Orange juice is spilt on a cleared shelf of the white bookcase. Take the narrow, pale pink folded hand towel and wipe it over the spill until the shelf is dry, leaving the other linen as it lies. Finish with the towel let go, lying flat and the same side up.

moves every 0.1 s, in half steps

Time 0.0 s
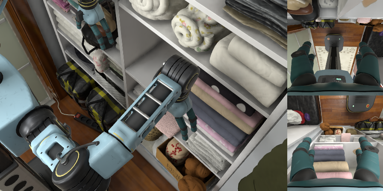C560 R518696346500600500431500572112t519434631i519566631m481566631r481434631e465656293 L455698430500600500569500428112t519566631i519434631m481434631r481566631e385658457

R496498499t500501500i500499500m500499500r500501500 L496500501
R499510502504502501500t500503501i500496502m500496502r500504502
R504528507512502505500t500507502i500490503m500490503r500510503
R510554512522506510500t500503501i500496501m500496501r500504501 L498498499
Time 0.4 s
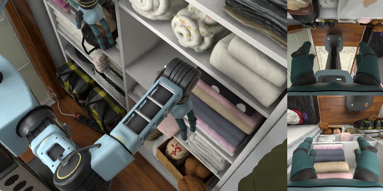C560 R518699347498600504431496573106t519438632i519561633m481561633r481440633e465657292 L455698430500600500569500428112t519566631i519434631m481434631r481566631e384658457

R513578517531508514500t500509502i500486503m500486503r500514503
R517594520538510516500t500501499i500501498m500501498r500499498
R517600522540510515500t500499498i500504498m500504498r500496498
R516602524541512517500t500502500i500496500m500496500r500504500
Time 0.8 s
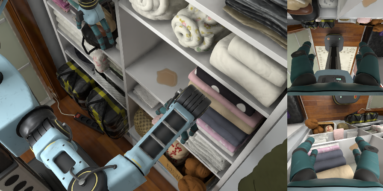C560 R521713350490597523436476573100t519441632i519557633m481557633r481443633e470668287 L455698429500600500569500428112t519566631i519434631m481434631r481566631e385658457

R513604528540512515500t500502499i500500498m500500498r500500498
R512604526542514514500
R512602526542516514500t500502499i500500498m500500498r500500498
R509602524542516514500t500503499i500498499m500498499r500502499
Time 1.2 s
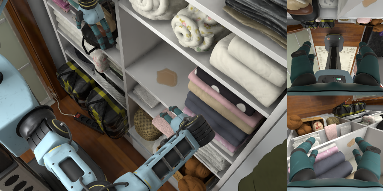C560 R524733356483585550447450568096t519444631i519556631m481556631r481444631e473680282 L455698430500600500569500428112t519566631i519434631m481434631r481566631e384658457

R507602523540518515500t500503501i500495501m500495501r500505501
R505602524539520513500t500510501i500484502m500484502r500516502
R504600522539520513500t500504501i500494501m500494501r500506501
R501600523539522513500t500509501i500487501m500487501r500513501
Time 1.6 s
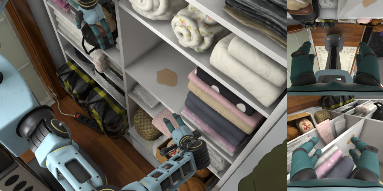C560 R525750361482569570459430558079t519451632i519546633m481546633r481454633e474687281 L455698430500600500569500428112t519566631i519434631m481434631r481566631e384658457

R498600521539522513500t500500499i500500499m500500499r500500499
R494598523537524512500t500507499i500490499m500490499r500510499
R492596521536526510500t500500498i500502498m500502498r500497498
R487594521536528508500t500500499i500500499m500500499r500500499
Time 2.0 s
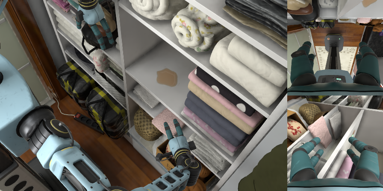C560 R525767366488549586473415545069t519456631i519541632m481541632r481458632e478696283 L455698430500600500569500428112t519566631i519434631m481434631r481566631e384658457

R482592518534530509500t500501500i500502499m500502499r500498499
R478588517534532509500
R474586516531534507500t500502500i500499500m500499500
R471582515529538506500t500502500i500496500m500496500r500504500
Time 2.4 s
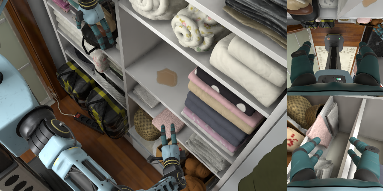C560 R521782370502531595485406531069t519457631i519542631m481542631r481458631e481705286 L455698430500600500569500428112t519566631i519434631m481434631r481566631e384658457

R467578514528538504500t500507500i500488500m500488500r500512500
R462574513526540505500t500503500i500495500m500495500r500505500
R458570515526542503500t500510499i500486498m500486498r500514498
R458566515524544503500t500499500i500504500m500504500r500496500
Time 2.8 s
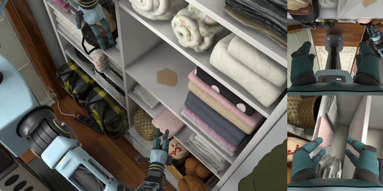C560 R515794373523515596493402517052t519464631i519532631m481532631r481468631e482717289 L455698430500600500569500428112t519566631i519434631m481434631r481566631e385658457

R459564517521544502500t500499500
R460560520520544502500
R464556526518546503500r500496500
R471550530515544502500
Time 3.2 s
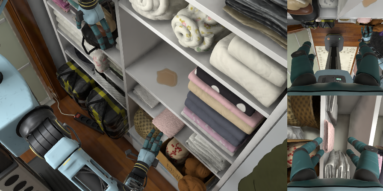C560 R509804377546505589499400506061t519461631i519539631m481539631r481461631e479731294 L455698430500600500569500428112t519566631i519434631m481434631r481566631e385658457

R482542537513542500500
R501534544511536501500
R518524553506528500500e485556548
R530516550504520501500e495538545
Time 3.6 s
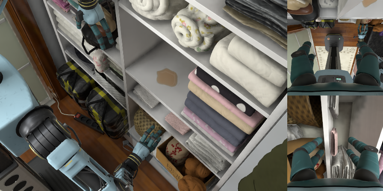C560 R510810385562500579500400501061t519461631i519539631m481539631r481461631e474744301 L455698430500600500569500428112t519566631i519434631m481434631r481566631e385658457

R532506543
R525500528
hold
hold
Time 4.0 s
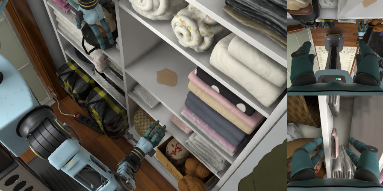C560 R514811389565500576500400500061t519461631i519539631m481539631r481461631e474747306 L455698430500600500569500428112t519566631i519434631m481434631r481566631e385658457

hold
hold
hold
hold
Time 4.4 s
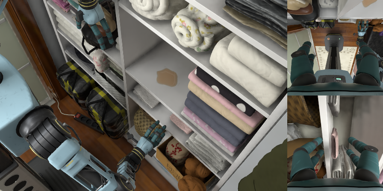C560 R514811389565500576500400500061t519461631i519539631m481539631r481461631e474747306 L455698430500600500569500428112t519566631i519434631m481434631r481566631e385658457

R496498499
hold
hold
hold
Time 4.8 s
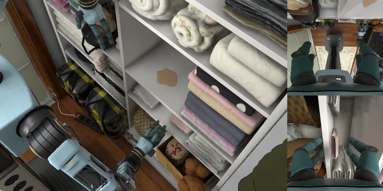C560 R514811389565500576500400500061t519461631i519539631m481539631r481461631e474747306 L455698430500600500569500428112t519566631i519434631m481434631r481566631e385658457

R513504494500508500500t500496500i500504500m500504500r500496500
R529508491500514500500
R546512499500516500500t500496500
R557510514500514500500
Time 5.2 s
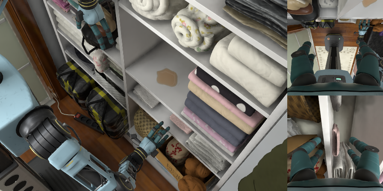C560 R520812388570500572500400500069t519457631i519542631m481542631r481457631e474748307 L455698430500600500569500428112t519566631i519434631m481434631r481566631e385658457

R565508535500510500500
R568504546500508500500
R564502552
R555500550
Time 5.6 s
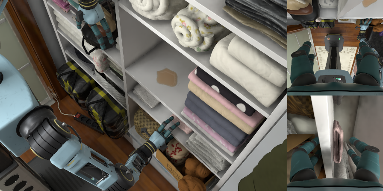C560 R531814396572499569499400499069t519457631i519543631m481543631r481457631e474752316 L455698430500600500569500428112t519566631i519434631m481434631r481566631e385658457

R544498541
R533498532
R520506519
R507514510
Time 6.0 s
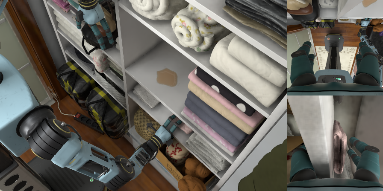C560 R537814401573499569500400500069t519457631i519543631m481543631r481457631e474753323 L455698430500600500569500428112t519566631i519434631m481434631r481566631e385658457

R500518500
R493516496
R483510484
R469506474e499496477
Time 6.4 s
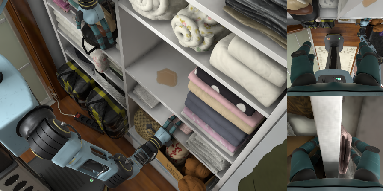C560 R536817400573500569500400500072t519457631i519545631m481545631r481457631e473755325 L455698430500600500569500428112t519566631i519434631m481434631r481566631e385658457

R460502466
R457502463i500497500m500497500
R457500463i500496500m500496500
R457500461
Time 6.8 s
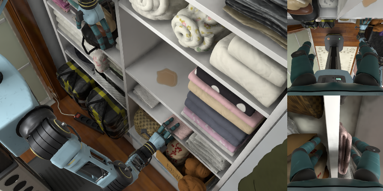C560 R529817394573500569500400500072t519457631i519545631m481545631r481457631e473753319 L455698430500600500569500428112t519566631i519434631m481434631r481566631e385658457

R455500461i500495500m500496500
R458498465m500495500
R469488474
R480478483i500496500
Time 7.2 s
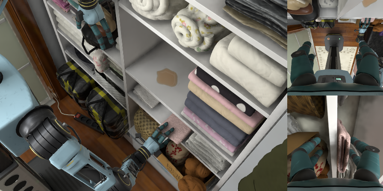C560 R523816389573500569500400500069t519457631i519543631m481543631r481457631e472752312 L455698430500600500569500428112t519566631i519434631m481434631r481566631e385658457

R485476477m500496500
R487478471t500504500i500496500m500496500r500504500
R493478471t500505500i500493500m500493500r500508500
R501478477t500503500i500499500m500499500r500504500
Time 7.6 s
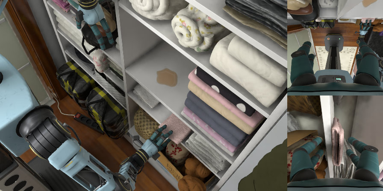C560 R522813384573500569500400500061t519461631i519537631m481537631r481461631e473749307 L455698429500600500569500428112t519566631i519434631m481434631r481566631e385658457

R504482486t500505500i500492500m500493500r500508500
Rt500501500i500502500m500502500r500499500
Rt500499500
Rt500498500m500504500
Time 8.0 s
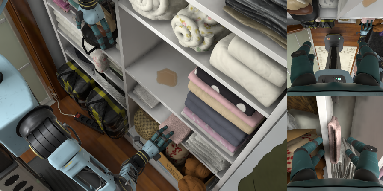C560 R523811383573500569500400500060t519462631i519537631m481537631r481462631e473747305 L455698430500600500569500428112t519566631i519434631m481434631r481566631e385658457

hold
hold
R502500499t500505500i500495500m500495500r500505500
R504500501m500495500
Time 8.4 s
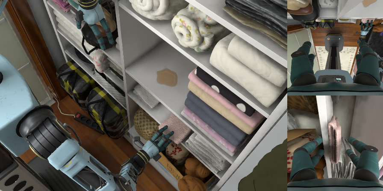C560 R523811383573500569500400500058t519463631i519537631m481537631r481463631e473747305 L455698430500600500569500428112t519566631i519434631m481434631r481566631e385658457

R504500501t500505500
Rt500505500i500495500m500495500r500505500
Rt500505500i500495500m500495500r500505500
Rt500505500i500495500m500495500r500505500
